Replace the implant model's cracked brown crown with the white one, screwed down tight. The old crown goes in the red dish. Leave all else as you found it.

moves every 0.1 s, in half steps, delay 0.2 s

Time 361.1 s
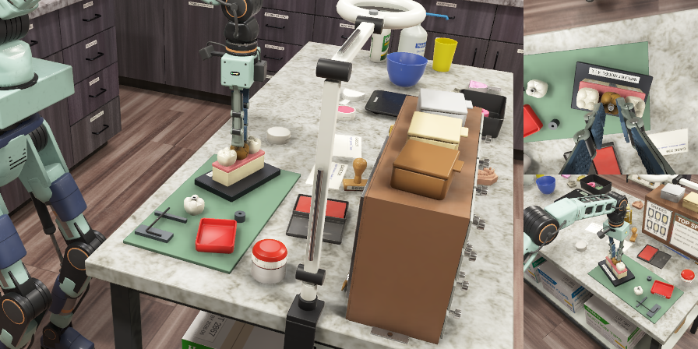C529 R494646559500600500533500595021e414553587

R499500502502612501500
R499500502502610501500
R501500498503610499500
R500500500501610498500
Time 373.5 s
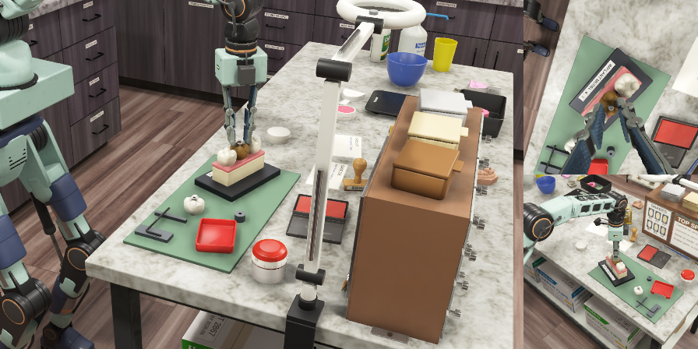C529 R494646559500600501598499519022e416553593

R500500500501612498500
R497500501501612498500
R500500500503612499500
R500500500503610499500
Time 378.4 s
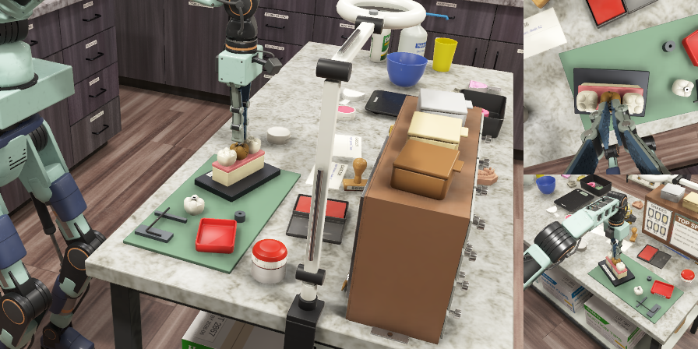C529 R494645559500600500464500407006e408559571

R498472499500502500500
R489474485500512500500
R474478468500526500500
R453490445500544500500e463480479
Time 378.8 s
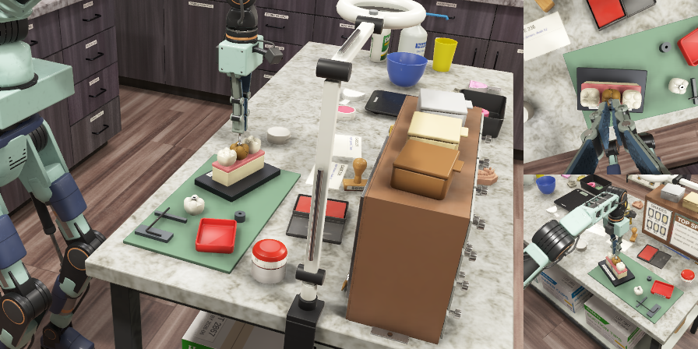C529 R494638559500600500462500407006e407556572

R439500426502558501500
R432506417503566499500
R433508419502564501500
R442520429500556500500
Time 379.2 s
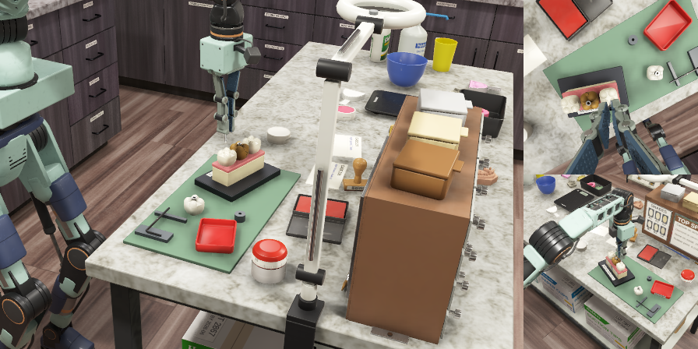C529 R485637549500600500437500423006e400553569

R456534444500546500500
R473550465500528500500
R488556487
R498552499499502502500
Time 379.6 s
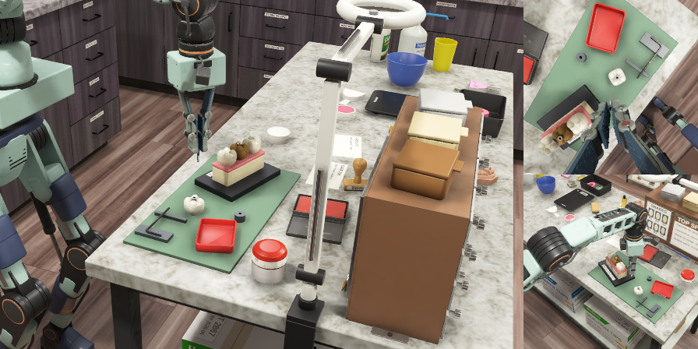C529 R473641533501600501410501456006e393551565

R502538501
R502522501
hold
hold
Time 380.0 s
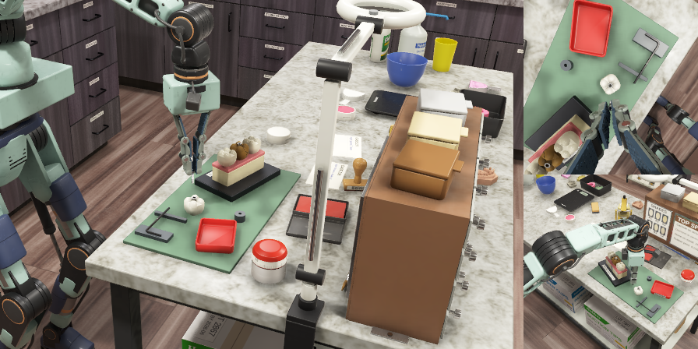C529 R472652532500600501408500460006e394554562

hold
R500500494
R502500490
R501502487
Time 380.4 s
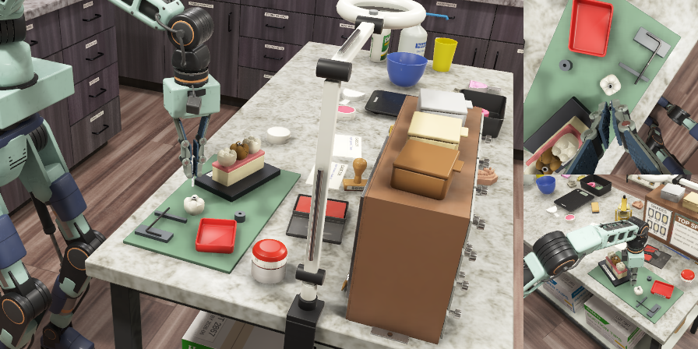C529 R472652531500600500408500460006e394554562

R502502490
R503502488
R503502488
R502502490
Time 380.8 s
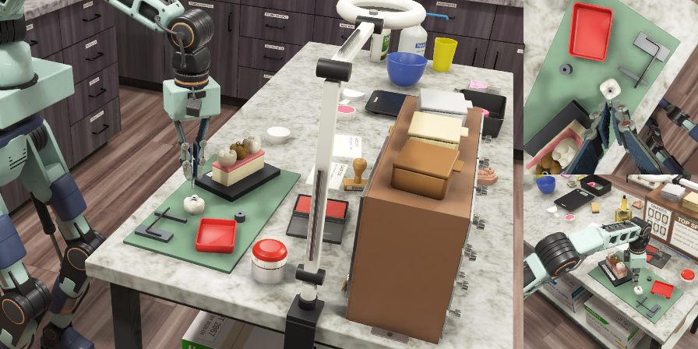C529 R472653529500600501408500460006e395555561

R502502490
R502502490
R502504490
R500504494
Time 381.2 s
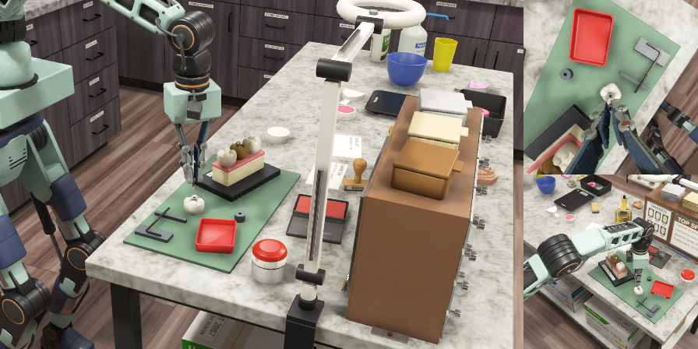C529 R473653527500600500408500460006e395557561

R500506496498500499500
R499510497
R500512500
R500512500
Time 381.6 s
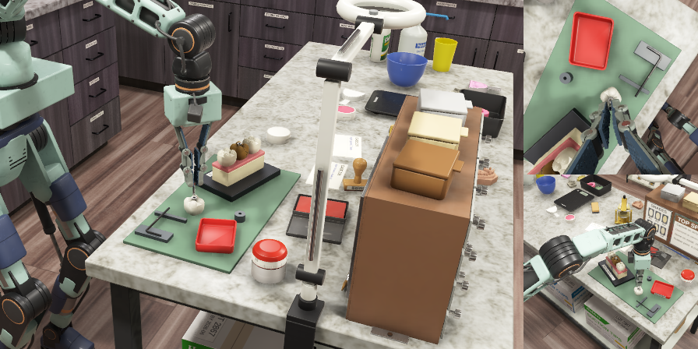C529 R473654525500600500408500460006e396558560

R500510500
R500510500
R500512500
R500512500
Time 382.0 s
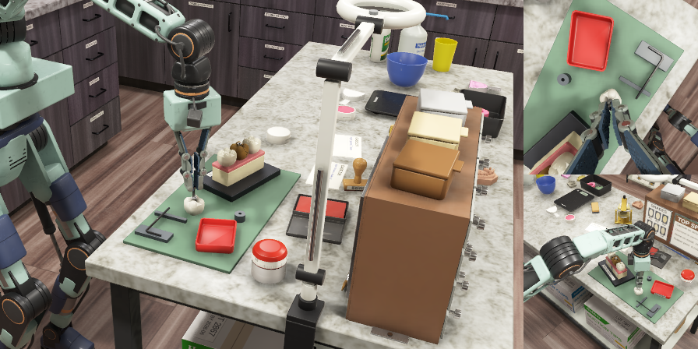C529 R473656525500600500408500460006e396559560

R500512500
R500512500
R500512500
R500512500
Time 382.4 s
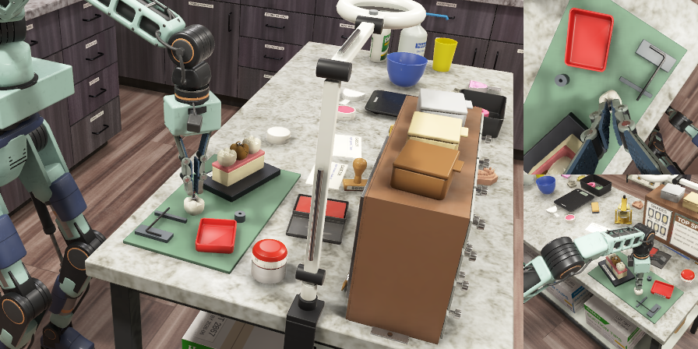C529 R473659525500600500408500460006e397560559

R500512500
R500512500
R500500500
hold
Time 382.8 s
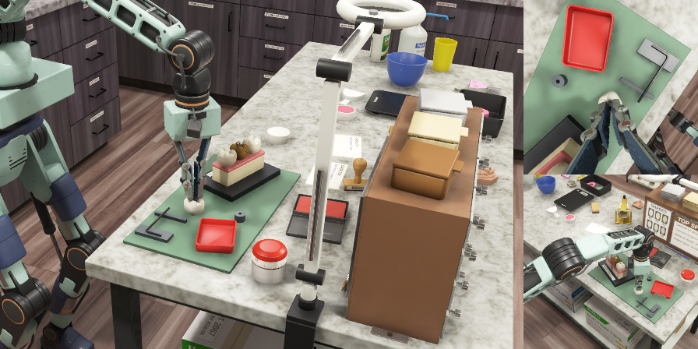C529 R473661525500600500408500460006e397561559

hold
hold
hold
hold
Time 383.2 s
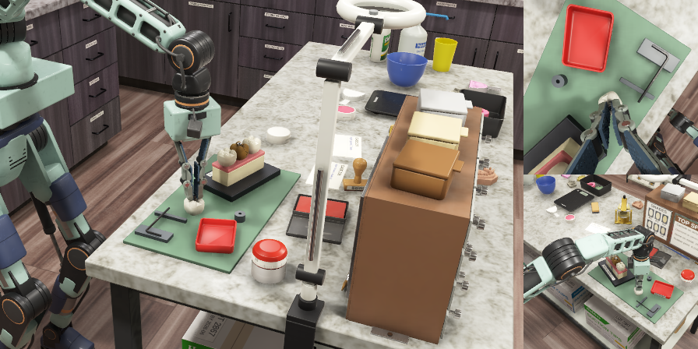C529 R473661525500600500408500460006e397561559

R500500500500500500512
hold
hold
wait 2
R501484503
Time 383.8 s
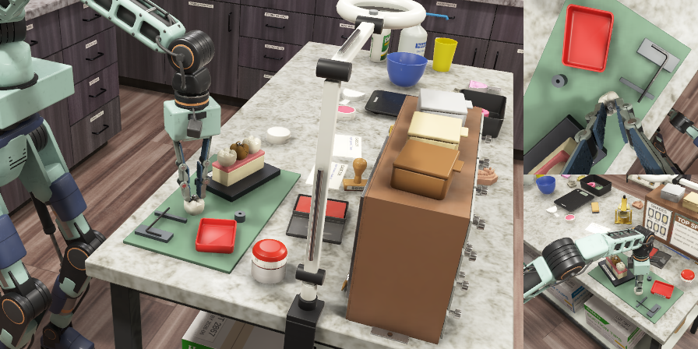C529 R473661525500600500408500460018e397561559

R502464505
R509438514503506499500
R516422524503514499505
R519430529505544498500
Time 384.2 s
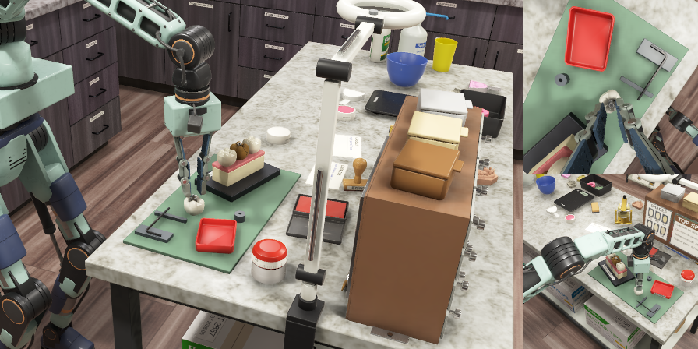C529 R473658526500600500408500460018e396559560

R520454532510578496507
R518474531515596495500
R519486527517600496503
R517494526518598499500
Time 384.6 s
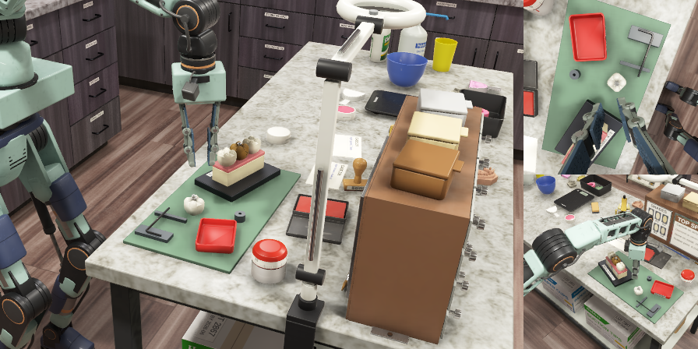C529 R477643532504600504400504501025e397553566

R516498524520600499500
R514500523521600502500
R513502522522600504505
R514502523524598505500
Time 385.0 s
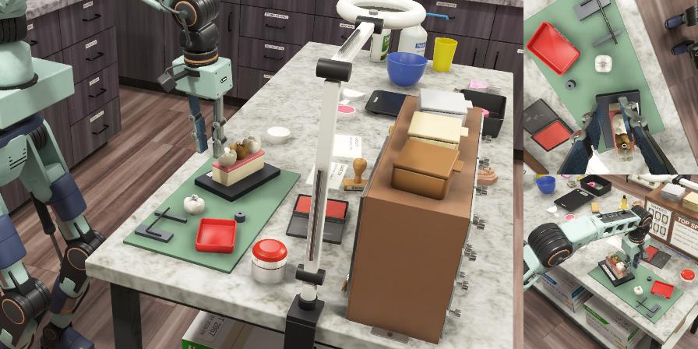C529 R481642538510599512427499569029e398551569

R514502523526596506503
R515500521527596509500
R515502521528596511500
R514502523529596514500
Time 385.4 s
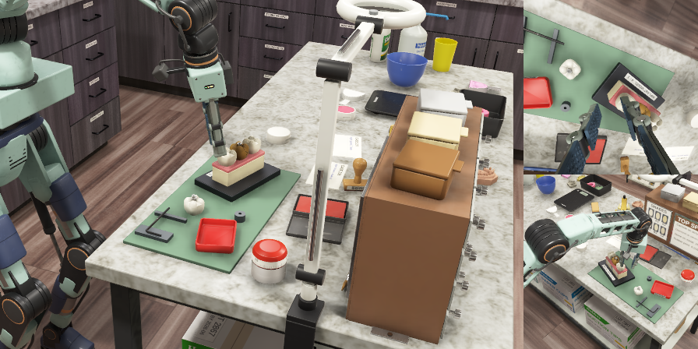C529 R483642542515597518483484597037e399550571

R514502523533594515505
R514502523535594516500
R514502523534594518503
R514500523535592520500
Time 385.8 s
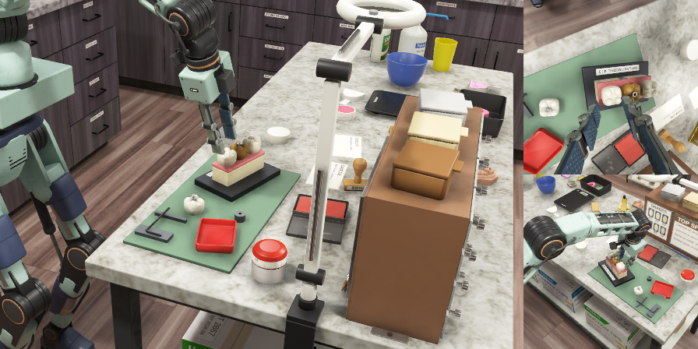C529 R487643547520594526553467579042e401549573

R514502523537590521500
R513504522538590524503
R513502522538590524505
R513500522538582524500
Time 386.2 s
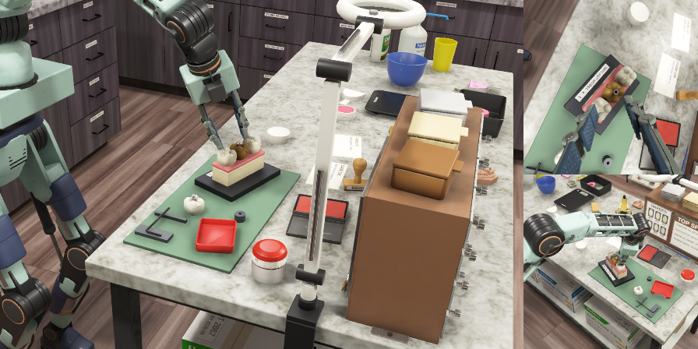C529 R490643552526591533593467517045e403549576

R512500520536574523500
R509502514529556520500
R507500509520540514500
R505500504510522506500
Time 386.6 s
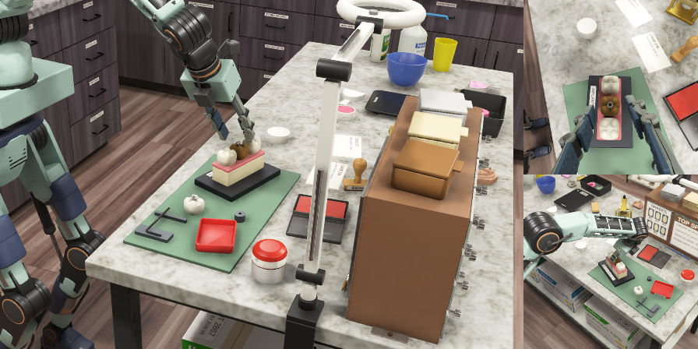C529 R492643557532587539587489453050e404549578

hold
R499500502500500500500
hold
hold
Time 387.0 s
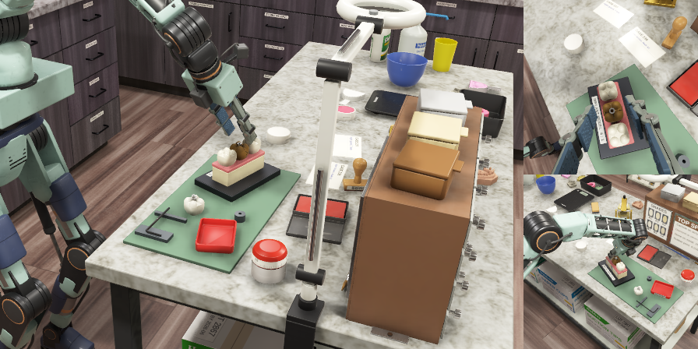C529 R493643558533585541577500436050e405549578

hold
hold
R500502500
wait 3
R500512500
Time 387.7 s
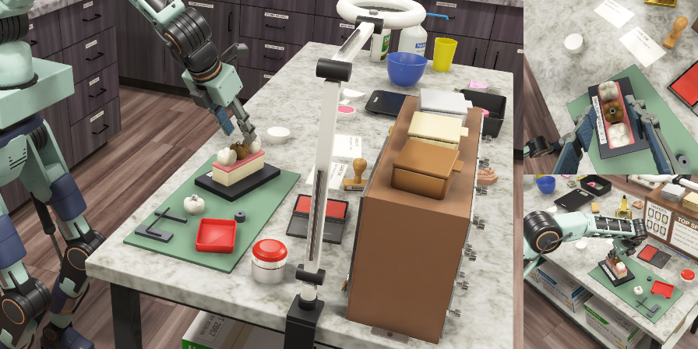C529 R493644558533585541577500437050e405549578

R502526501
R501536503
R501536503
R502532501
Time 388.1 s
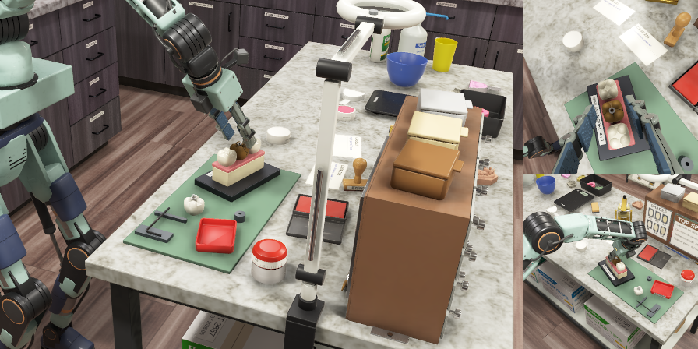C529 R493647559533585541577500437050e406550578

R501526498
R500514500
hold
hold
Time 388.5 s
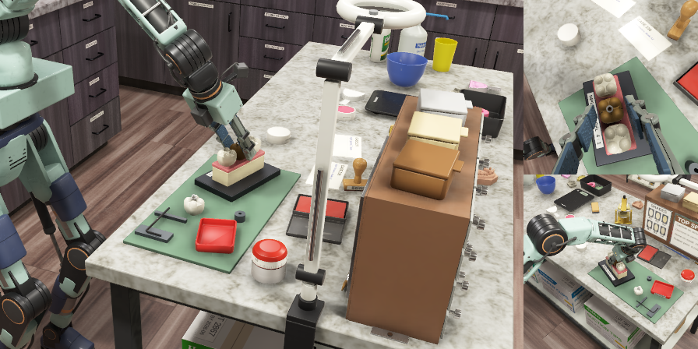C529 R494654559533585541577500437050e407553576

R500500500500500500460
R500500500500500500460
R500500500500500500460
R500500500500500500460
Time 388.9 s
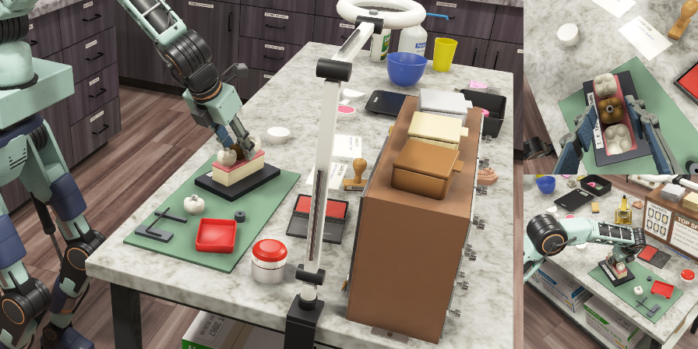C529 R494654559533585541577500437041e407553576

hold
hold
hold
hold
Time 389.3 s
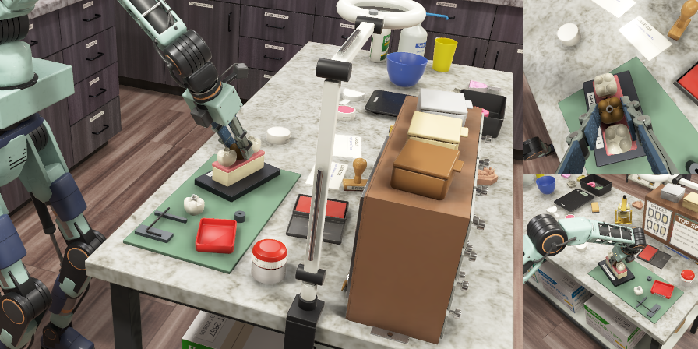C529 R494654559533585541577500437036e407553576

R500492500
R500484500
R500474500
R500470500
R500460500
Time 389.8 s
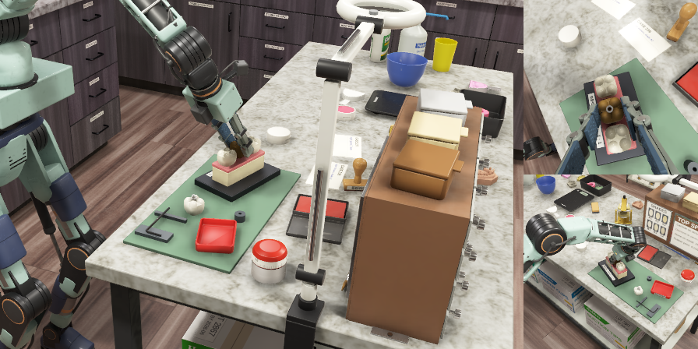C529 R494651559533585541577500436035e406552577

R498454495500502500500
R494458467499516502500
R487472435499530504500
R483490409499542504500
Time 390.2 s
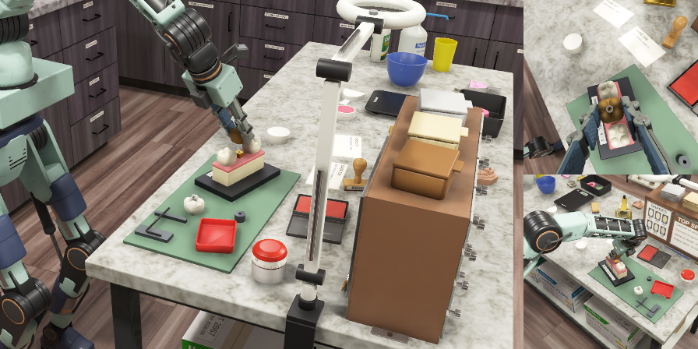C529 R493642556535586538574500433035e404548579

R480500395497550503500
R479506390497552501500
R479508392499552497500
R480514395500552496500
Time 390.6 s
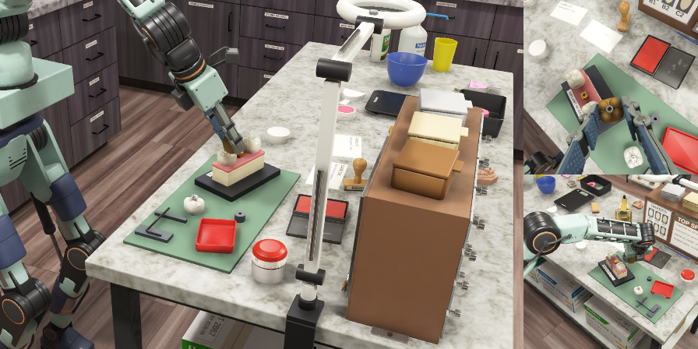C529 R490641535543587524547501412035e401548576

R479522401500550496500
R484538416500540496500
R487552430501532498500
R490562444501526498500
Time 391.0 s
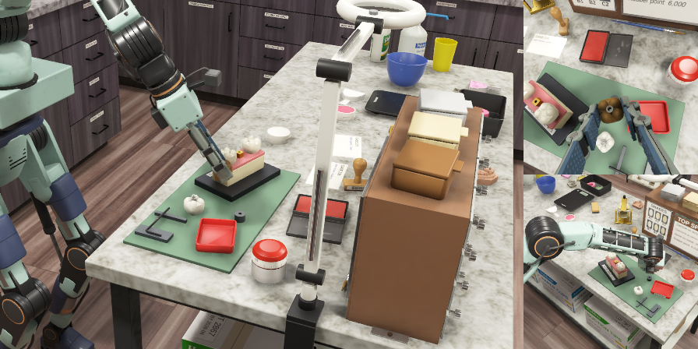C529 R486645516551586509517500401035e400549573

R491562458498522499500
R492552471498516499500
R497536480498510499500
R498518488500506500500
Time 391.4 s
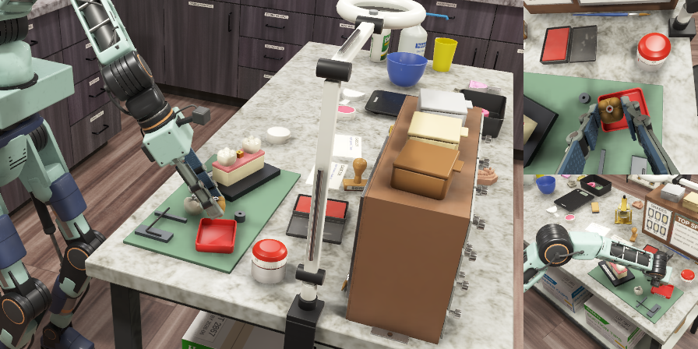C529 R484658505552585500498501400035e402555568

R499506497500502500500
hold
hold
hold
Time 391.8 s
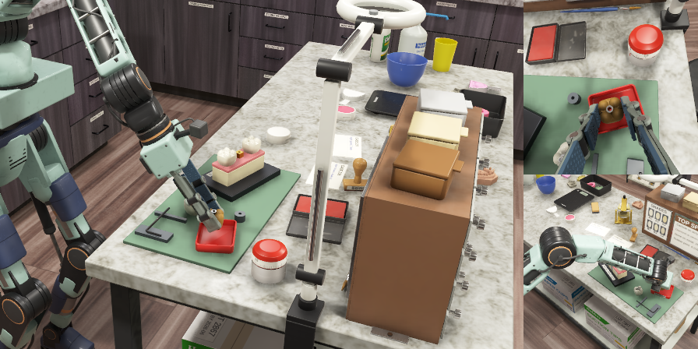C529 R484661503552585497495500400035e403557566

hold
R506508496
R508516490
R507524492
R501524496
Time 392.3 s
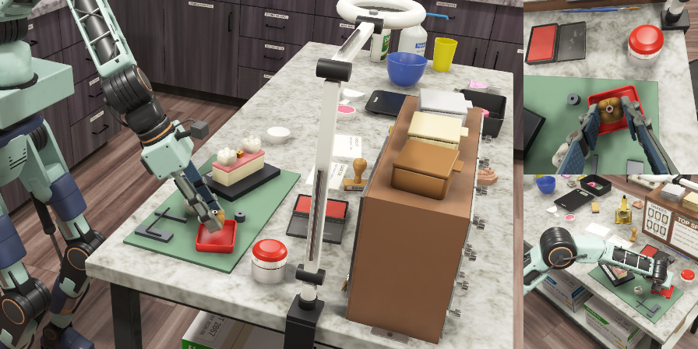C529 R485663502552585498495500400035e404559566

R500516500
R500510500
hold
hold
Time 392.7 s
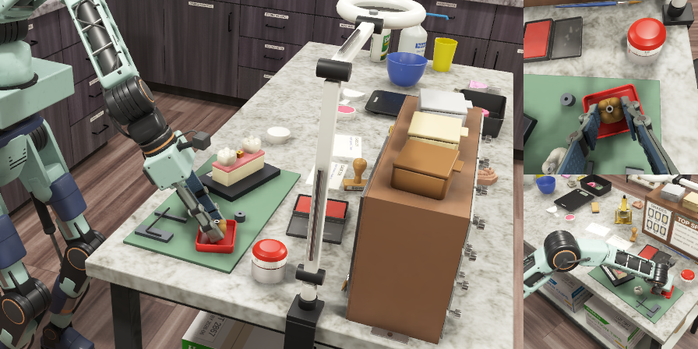C529 R485667502552585498495500400035e404561564

hold
R498500499500500500510
R498500499500500500508
R500500500
hold
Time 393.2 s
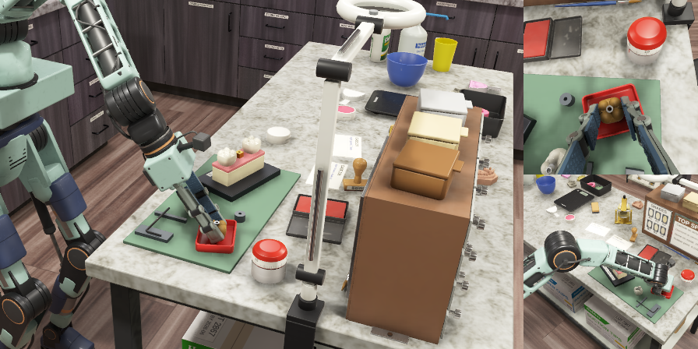C529 R485667502552585498495500400037e404562564

R500492500
R500474500
R495454507499494502500
R490440520499482504500
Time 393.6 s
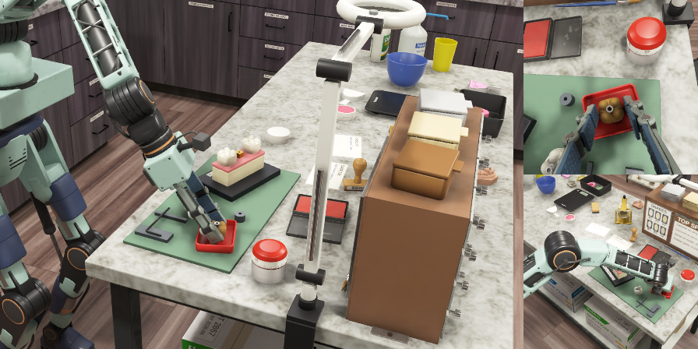C529 R485666501552585498495500400044e404560565

R480452539500464504504
R467484562500440506500
R458510574500428504505
R457516575502426501500
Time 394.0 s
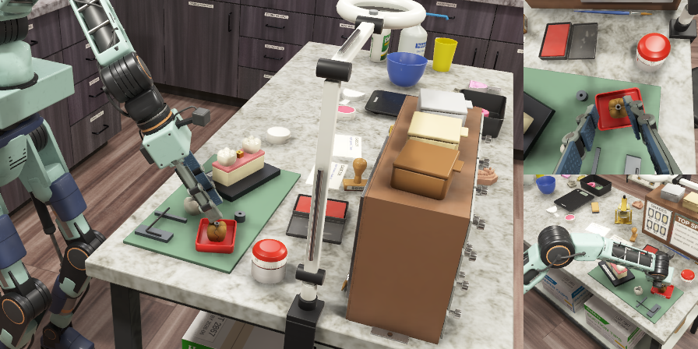C529 R482656507550586507514500401047e400555566

R464512563503438497500
R472510547503454497500
R484508528503472497500
R493504512
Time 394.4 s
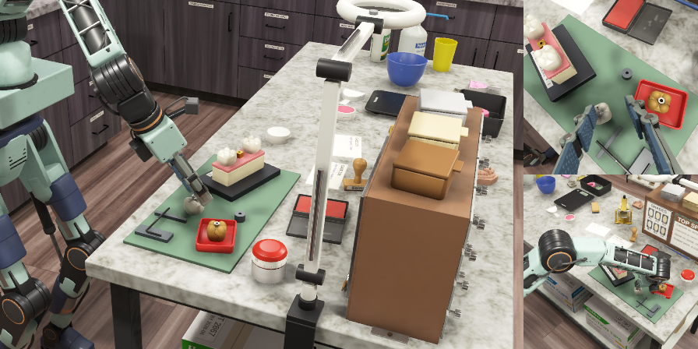C529 R474658521542586528556500417049e398556563

hold
hold
hold
R502512501500498500500
